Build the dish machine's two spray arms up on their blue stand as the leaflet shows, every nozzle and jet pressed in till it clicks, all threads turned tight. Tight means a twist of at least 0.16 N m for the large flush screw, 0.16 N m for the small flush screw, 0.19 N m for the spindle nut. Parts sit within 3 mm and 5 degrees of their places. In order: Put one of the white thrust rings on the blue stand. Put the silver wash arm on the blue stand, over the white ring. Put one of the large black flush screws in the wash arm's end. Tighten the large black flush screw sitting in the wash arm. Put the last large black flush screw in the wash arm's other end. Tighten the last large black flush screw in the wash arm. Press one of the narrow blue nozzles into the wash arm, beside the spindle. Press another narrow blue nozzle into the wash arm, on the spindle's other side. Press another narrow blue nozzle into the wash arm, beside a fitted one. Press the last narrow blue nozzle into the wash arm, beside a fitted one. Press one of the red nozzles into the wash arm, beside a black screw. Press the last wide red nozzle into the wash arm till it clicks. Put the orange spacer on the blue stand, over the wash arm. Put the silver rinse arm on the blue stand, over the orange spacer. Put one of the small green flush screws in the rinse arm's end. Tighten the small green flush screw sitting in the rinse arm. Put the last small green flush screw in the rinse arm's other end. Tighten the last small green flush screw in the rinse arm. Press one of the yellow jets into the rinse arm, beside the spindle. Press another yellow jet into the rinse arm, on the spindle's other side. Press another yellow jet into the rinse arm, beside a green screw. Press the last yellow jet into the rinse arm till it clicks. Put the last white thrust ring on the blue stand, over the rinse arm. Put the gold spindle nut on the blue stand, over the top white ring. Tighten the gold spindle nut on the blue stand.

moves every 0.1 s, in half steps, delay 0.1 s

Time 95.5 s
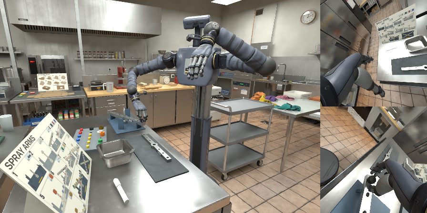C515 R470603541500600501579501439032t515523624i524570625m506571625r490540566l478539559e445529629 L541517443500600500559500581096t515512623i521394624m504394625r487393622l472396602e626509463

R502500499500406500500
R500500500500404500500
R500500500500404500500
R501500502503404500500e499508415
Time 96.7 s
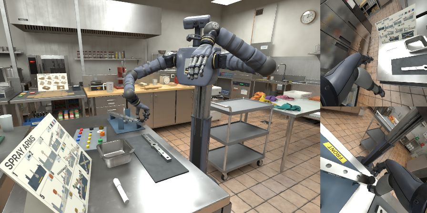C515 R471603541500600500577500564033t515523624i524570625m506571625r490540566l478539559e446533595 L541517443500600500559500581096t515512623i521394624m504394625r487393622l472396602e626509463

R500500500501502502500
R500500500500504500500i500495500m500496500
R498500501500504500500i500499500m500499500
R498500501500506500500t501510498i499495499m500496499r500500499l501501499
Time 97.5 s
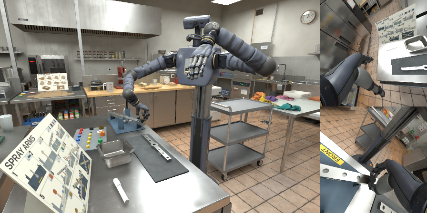C515 R470603541499600501591500542021t515529624i524565625m506565624r490540563l479540557e445532601 L541518443500600500559500581096t515512623i521394624m504394625r487393622l472396602e626509463

R501498502498594501500t502514496m500495498l500500498
R502498499498596501500t503515495i499492497r500500497l500501498
R502500499497596500500t503517495m500494498r500500497l501501498e500482583
R502500499497596500500t504520494i498490497m499492497l500501498
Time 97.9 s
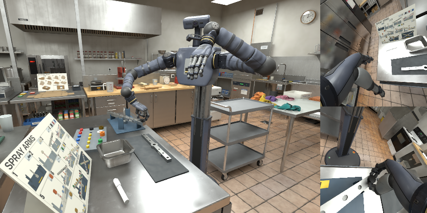C515 R470603541499600501593501463020t514529624i524564625m507565624r490540559l479540554e444530618 L541517443500600500559500581096t515512623i521394624m504394625r487393622l472396602e626509463

R502498499498596501500r500501497l500501498
R502498499498590501500l500500498
R500500500497580500500t503519494m500493498l500501498
R503500500497572500500t503517495r500501499
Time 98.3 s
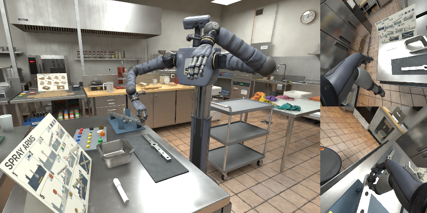C515 R470603541500600501551501414020t515530624i524565625m506565624r490541557l478541551e444526632 L541517443500600500559500581096t515512623i521394624m504394625r487393622l472396602e626509463

R503500500500570500500e518514536
R502500499500570500500t503515496i498491498m500494498r499501499e531544537
R502500499498572501500t503515496r499501499e536556531
R502500499500578503500t503514496i499492498m500495498
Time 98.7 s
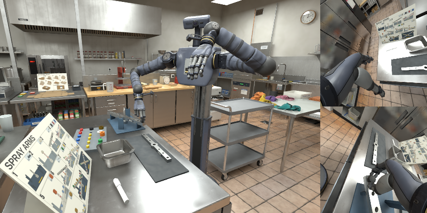C515 R470603541500600501507501400020t514529624i523564625m506564624r490542556l478542551e450533639 L541517443500600500559500581096t515512623i521394624m504394625r487393622l472396602e626509463

R499500498500586503500t503513497m500496499
R499500498500592503500t503512497i499493498r500501500
R499500498500594503500t503511497
R497500500501596502500i499494498
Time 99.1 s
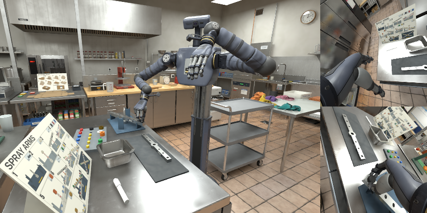C515 R470603541500600500444500417021t515529624i524565625m506564625r490543556l478542551e458548638 L541517443500600500559500581096t515512623i521394624m504394625r487393622l472396602e626509463

R497500500501598502500t503510498m500497499
R498500501501598502500
R498500501501594502500
R498500501503564500500t502511497
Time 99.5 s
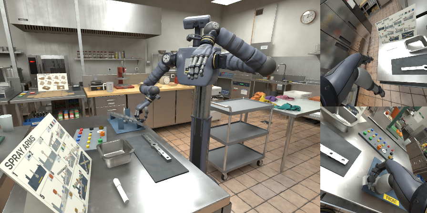C515 R470603541500600499402500480021t515528624i524564625m506564625r490543556l478542551e472566625 L541517443500600500559500581096t515512623i521394624m504394625r487393622l472396602e626509463

R500500500503528500500
R498500501
R498500501501500502500
hold
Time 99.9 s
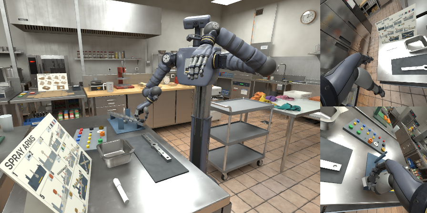C515 R470603541500600500401500486021t515528624i524564625m506564625r490543556l478542551e474569621 L541517443500600500559500581096t515512623i521394624m504394625r487393622l472396602e626509463

Rt502510498i499495499
Rt501504499i499498499m500499499
R498500501500498500500t500499500i500501500m500501500
R498500501500494500500t500498500i500502500m500502500
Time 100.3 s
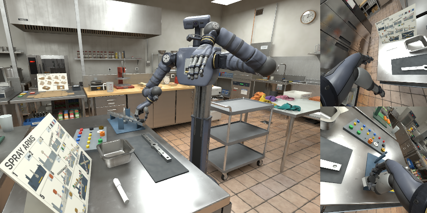C515 R470603541500600500401500486022t515527624i524565625m506565624r490543556l478542551e474569621 L541517443500600500559500581096t515512623i521394624m504394625r487393622l472396602e626509463

R498500501500490500500t500497500i500503500m500503500
R500500500500462500500t500497500i500504500m500504500
R500502500500426500500t500497500e448442561
R501500502500408500500m500503500r500499502l500499501
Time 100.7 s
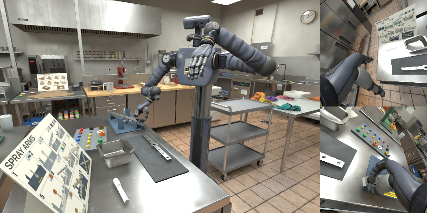C515 R470603540499600500410499457030t515524624i524569625m506568625r490543556l478542551e468563628 L541518443500600500559500581096t515512623i521394624m504394625r487393622l472396602e626509463

R501500502500404500500i500501500r500500504l501497503
R503500500500404497500i500501500m500502501r500499505l500499504
R503500500500404497500r500499503l500499503
R502498499499408498500r500497504l500501504
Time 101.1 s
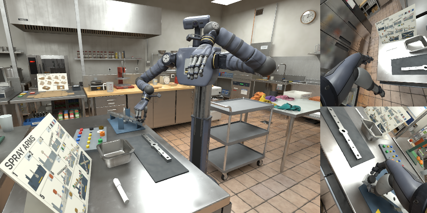C515 R470603541499600501469501405033t515523624i524570625m506571625r490542561l478540555e456544639 L541517443500600500559500581096t515512623i521394624m504394625r487393622l472396602e626509463

R500498500499412498500r500498504l501499504
R500498500499420498500r500499505l501499504e462432490
R500498500499428498500r500500502e462436478
R497498500499432498500r500500502e468448471
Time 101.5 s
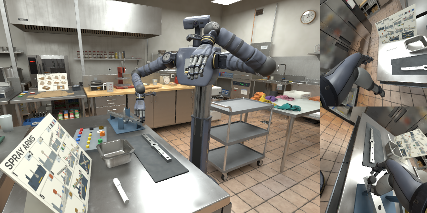C515 R471603541499600501520501402033t515523624i524570625m506571626r490540565l479539559e448530637 L541517443500600500559500581096t515512623i521394624m504394625r487393622l472396602e626508463

R497500500499434498500
R497500500499434498500
R503500500500430497500
R502498499500422500500
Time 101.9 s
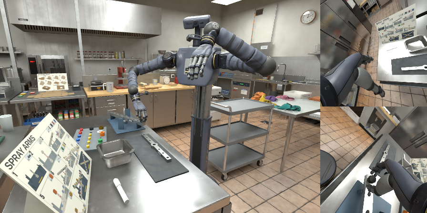C515 R470603541499600501565501424033t515523624i524570625m506571626r490540566l479539559e445528631 L541517443500600500559500581096t515512623i521394624m504394625r487393622l472396602e626508463

R500498500500412500500
R500500500502406499500
R502500499502404499500e494516419
R502500499500404500500
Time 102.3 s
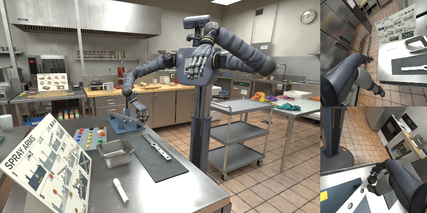C515 R470603541500600500599500483033t515523624i524570625m506571626r490540566l479539559e444532616 L541517443500600500559500581096t515512623i521394624m504394625r487393622l472396602e626508463

R500500500501404502500
R500500503501404502500e502504416
R498500501501406502500e502492418
R497500500501436502500
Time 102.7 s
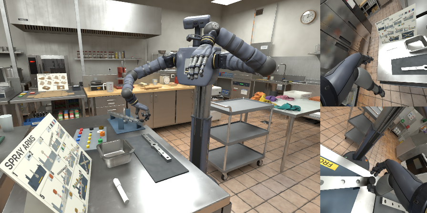C515 R471603541500600499585500552033t515523624i524570625m506571626r490540566l479539559e445533599 L541518443500600500559500581096t515512623i521394624m504394625r487393622l472396602e626509463

hold
R500502503501496502500
hold
R498500501501500502500
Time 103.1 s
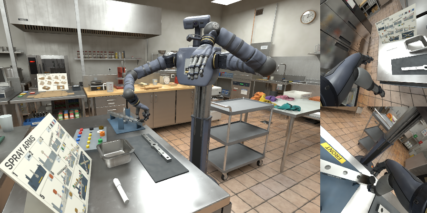C515 R470603541500600500579500561033t515523624i524570625m506571626r490540566l479539559e445533596 L541517443500600500559500581096t515512623i521394624m504394625r487393622l472396602e626509463

R500500500
Rt500505500i500496500m500495500
R502500499500502500500
Rt500505500i500496500m500494500
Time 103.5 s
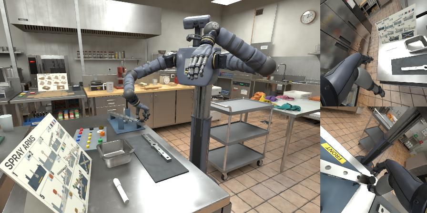C515 R470603541500600500579500561027t515525624i524568625m506568626r490540566l479539559e445533596 L541518443500600500559500581096t515512623i521394624m504394625r487393622l472396602e626509463

R500500500500504500500t500501500i499500500m500499500
R500500500500506500500t500510497i499496499m500495498r500501498l500500499
R500500500500508500500t501519494i499491498m500491496r500500497l500500497
R500500500500524500500t502524492i499489497m500489495l501500497
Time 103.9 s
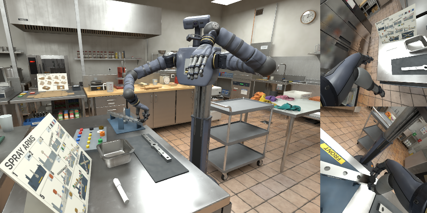C515 R470603541500600500583500556021t515529624i524565625m506565625r490540564l478539558e445533597 L541517443500600500559500581096t515512623i521394624m504394625r487393622l472396602e626509463

R502500499500562500500t502521493r500500497l501501497
R502500499498592501500i498490497m499489496r500500497l501501497e493494573
R503498500498604501500t503520494
R503498500497606500500t502519495i498491498m499491497r500500497l500500498
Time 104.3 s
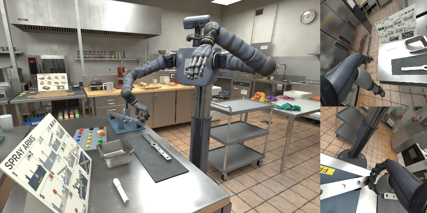C515 R470603541499600501600501500020t515529624i524564625m506564625r490540561l479540555e444532611 L540517443500600500559500581096t515512623i521394624m504394625r487393622l472396602e626509463

R502500499497606500500t502517495i499492498m500492497l500500498
R500500497499600498500t502516495i499493498m500493497r500501497e503474578
R502500499499590498500t502513496i499495498m500494498l500501498
R500500500498582501500t502512497i499496499m500495499r500501498
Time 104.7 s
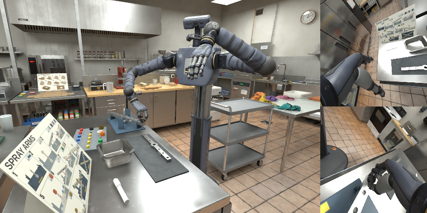C515 R470603540500600501573501432020t515529624i524564625m506564625r490541558l479540552e444527628 L541517443500600500559500581096t515512623i521394624m504394625r487393622l472396602e626509463

R502500499498576501500t502511497m500496499r500501498
R502500499500572500500m500495498l500501499e514506537
R502500499500570500500r500501499e524530537
R502500499500572500500e534552535
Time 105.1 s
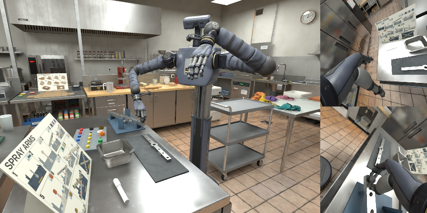C515 R470603540500600501527501404021t515529624i523565625m506564625r490542556l478541551e447528636 L541517443500600500559500581096t515512623i521394624m504394625r487393622l472396602e626509463

R502500499500578500500e539562529
R502500499498584501500r499501499
R499500498500592503500
R499500498501602502500
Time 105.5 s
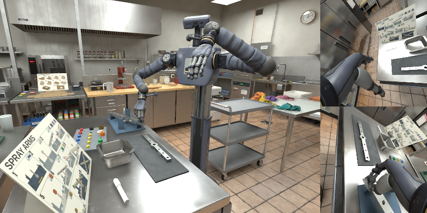C515 R470603540500600500466500406021t514528624i523565625m506564625r490542556l478542551e455542640 L541517443500600500559500581096t515512623i521394624m504394625r487393622l472396602e626508463

R499500498501606502500
R499500498501608502500
R497500500501608502500
R498500501501600502500e564580414
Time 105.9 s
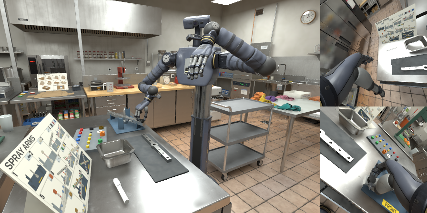C515 R470603540500600499409500459021t515528624i523564625m506564625r490543556l478542551e469563628 L541517443500600500559500581096t515512623i521394624m504394625r487393622l472396602e626508463

R500500500503564500500
R500500500
R498500501503504500500t504512497
hold
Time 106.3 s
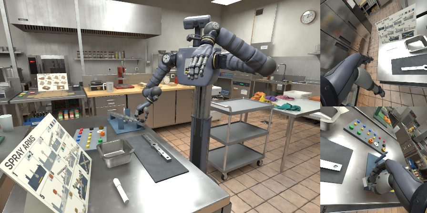C515 R470603540500600499401500486021t515528624i523564625m506564625r490543556l478542551e474569621 L541517443500600500559500581096t515512623i521394624m504394625r487393622l472396602e626509463

Rt503509498i500497499m500497499
Rt500503500i500499500m500499500
R500500500503498500500t499499500i500501500m500501500
R500500500500494500500t499498500i500502500m500503500
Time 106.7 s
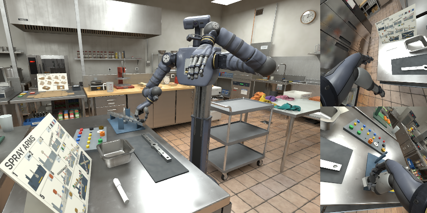C515 R470603540500600500401500485023t515527625i524565625m506565625r490543556l478542551e474569621 L541517443500600500559500581096t515512623i521394624m504394625r487393622l472396602e626509463

R500502500500484500500t499497500i500504500m500504500
R500502500500452500500t499497500i500504500m500504500
R500500500502420499500
R500500503502404499500t500498500i500502500m500502500r500499502l500499501e434414573
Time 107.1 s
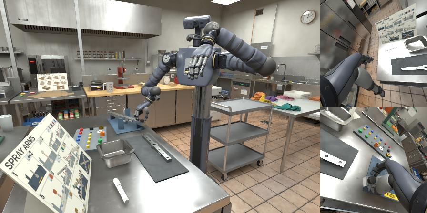C515 R470603540499600501412500453030t514524624i524569625m506569625r490543556l478542551e468563629 L541518443500600500559500581096t515512623i521394624m504394625r487393622l472396602e626509463

R501500502500400500500r500499504l500499504
R501500502499400498500m500501500l500499503
R503500500499402498500t501500500r500499506l501499505
R503498500499410498500r500500504
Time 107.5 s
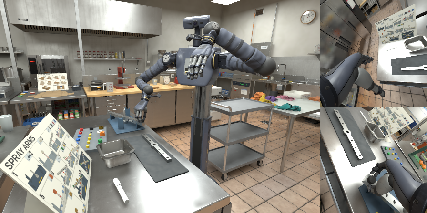C515 R471603540499600501475501403032t515523624i524570625m506570625r490541561l478540555e455543639 L541517443500600500559500581096t515512623i521394624m504394625r487393622l472396602e626509463

R501498502499418498500r500500504l500500503
R500500500499422498500r500500502l500500502e465440488
R498500501499428498500r500500502l500500502e464444474
R496498501500432497500
